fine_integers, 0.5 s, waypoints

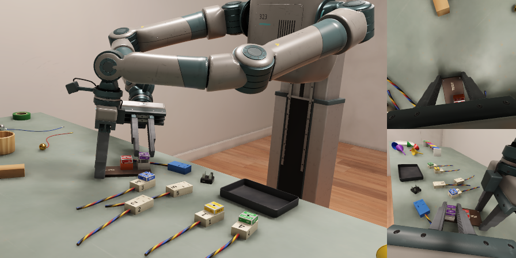R 679 34 53, 44 74 -51, 87 -48 6, 28. L 783 -8 13, 9 -5 -99, -49 -87 0, 59. Camera 1268 854 376, -66 -71 -25, -74 67 5
67914,3359,5337,-20418,-12556,-12064,2782,78325,-846,1315,30088,-7955,1521,5937

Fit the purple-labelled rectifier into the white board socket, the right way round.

68091,3242,5014,-20418,-12080,-11524,0,78343,-820,1276,30084,-7956,1492,4921
